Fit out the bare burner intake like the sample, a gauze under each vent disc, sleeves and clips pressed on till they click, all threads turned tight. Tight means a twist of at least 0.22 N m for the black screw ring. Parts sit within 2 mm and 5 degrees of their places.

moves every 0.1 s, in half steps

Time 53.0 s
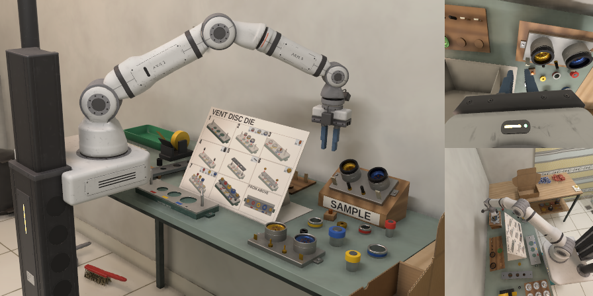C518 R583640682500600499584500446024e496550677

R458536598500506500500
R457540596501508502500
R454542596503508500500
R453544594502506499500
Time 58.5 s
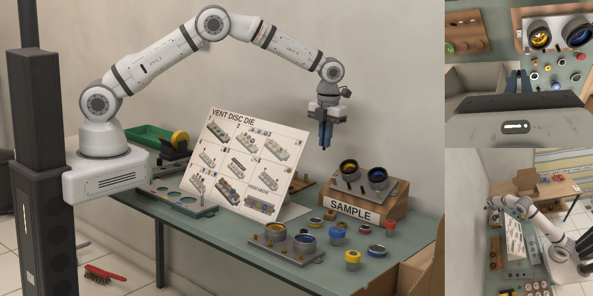C518 R580634671499600500572500431009e493545671

R505484385
R482494389
R463506394499502498500
R445520400
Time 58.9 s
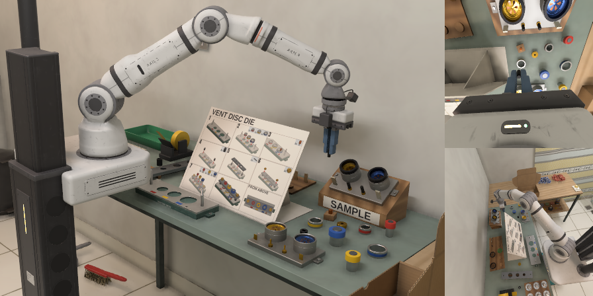C518 R578633648500600500572500431009e492543660

R436530408500502500500
R430536413
R426540418
R425544422
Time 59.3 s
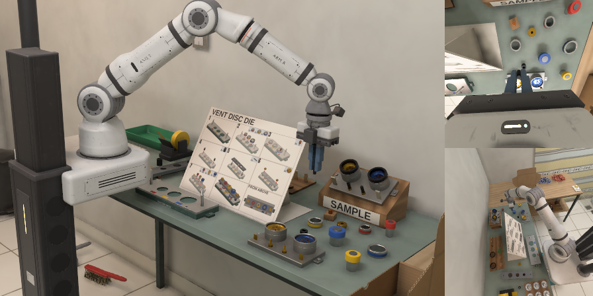C518 R564640630500600500572500430009e485538651

R426546424500502500500
R426550424
R425554426
R427558428
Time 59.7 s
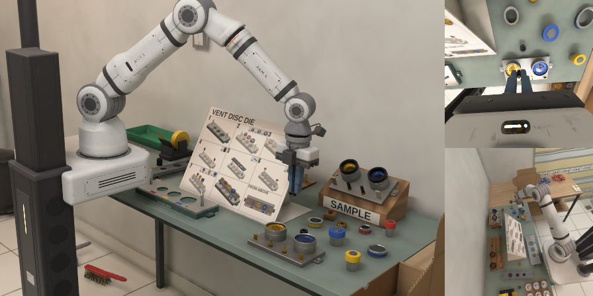C518 R548651614500600500571500430009e481536642

R430562433
R438572439
R447578450500502500500
R468572469
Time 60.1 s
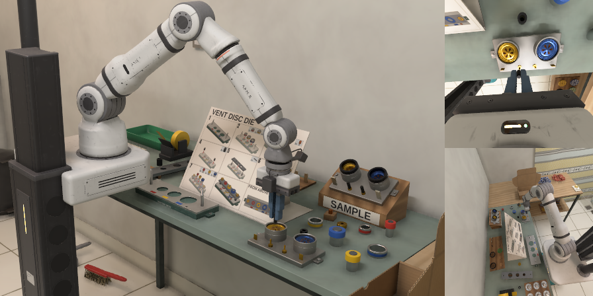C518 R536665601500600501571500429009e480540632

R484556487
R497530497
R500510500
hold
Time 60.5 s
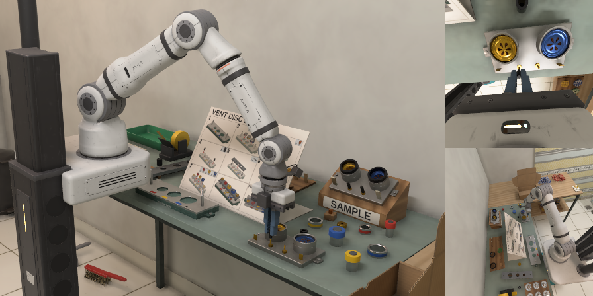C518 R534673599500600500570500429009e482544629

hold
hold
hold
R500498500
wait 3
R501502502
R503506500
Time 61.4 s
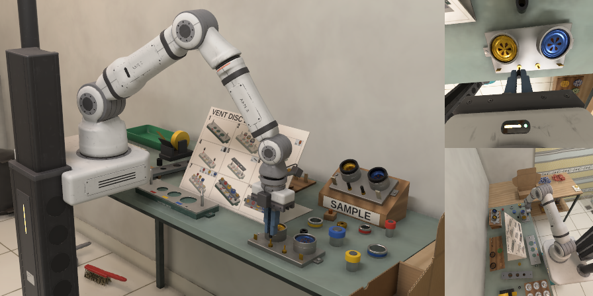C518 R534673600500600500570500429009e482544630

R503512500
R500516500
R500512500
hold
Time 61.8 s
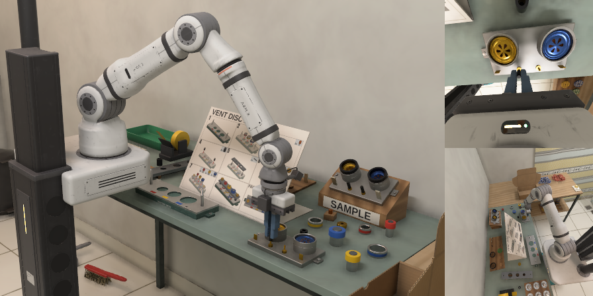C518 R534676600500600500570500429009e483546629

hold
hold
R500502500
R500506500
R500510500
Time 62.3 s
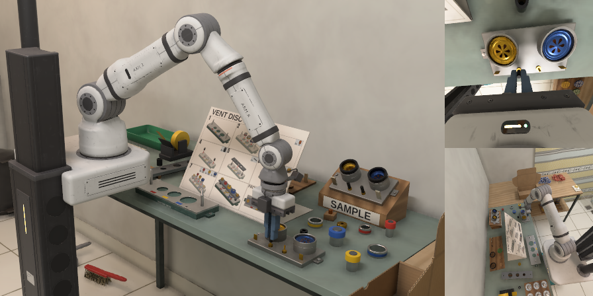C518 R534677599500600500570500429009e483547629

R500510500
R500510500
R500508500
R500510500
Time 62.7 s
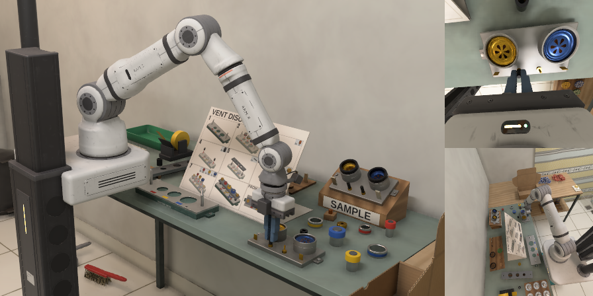C518 R534678599500600500570500429009e484548628

R501514502
R501518502
R501522502
R501524502
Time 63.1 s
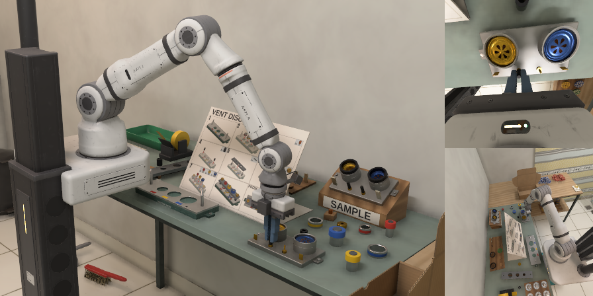C518 R534678599500600500570500429009e484548628

R501528502
R503502500
hold
hold
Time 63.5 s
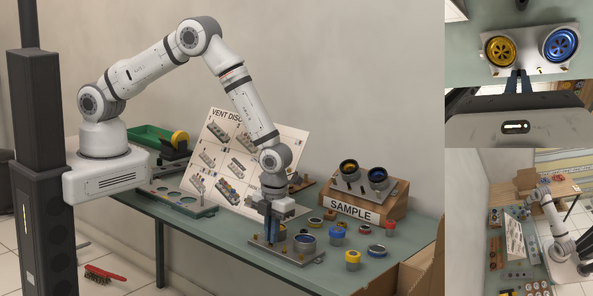C518 R534679599500600500570501429009e484548628

hold
hold
hold
R501498502500500500511
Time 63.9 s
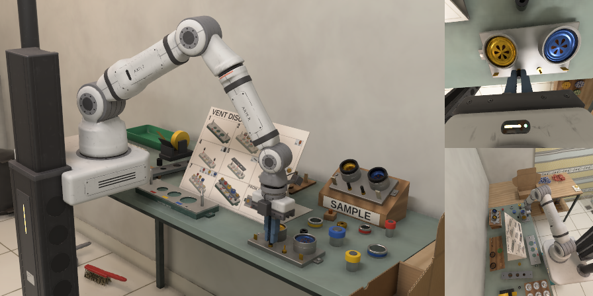C518 R534679599500600500570500429009e484548628

hold
hold
hold
hold
hold
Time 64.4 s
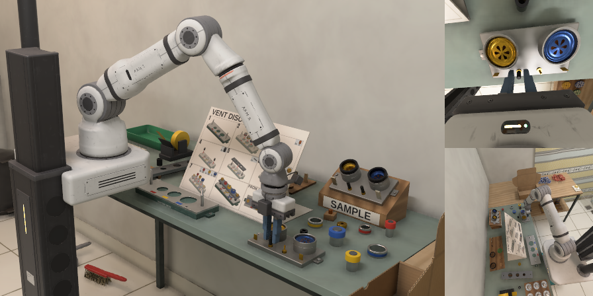C518 R534679600500600500570500429020e484548628

R500478500
R503454503
R515428516
R531418532500500500504
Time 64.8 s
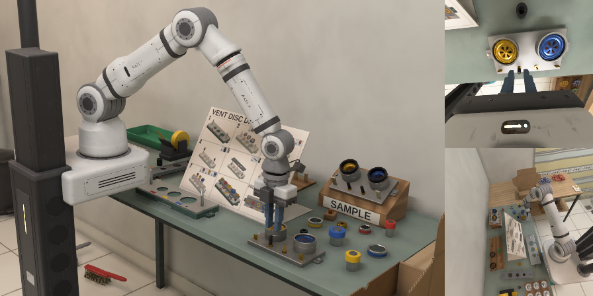C518 R536668602500600500570500429020e482543631

R552418548
R563426559500498500500
R571434566
R574442569
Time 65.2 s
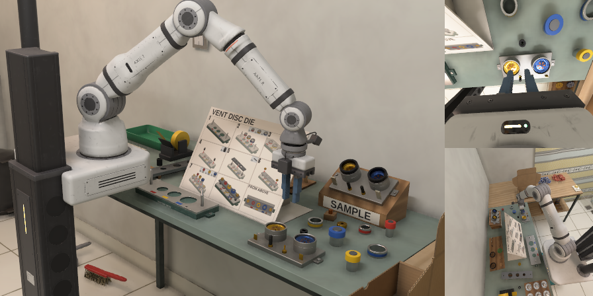C518 R549653614500600500571500429024e482537640

R576446572
R576450575500498500500
R576452575
R576454575
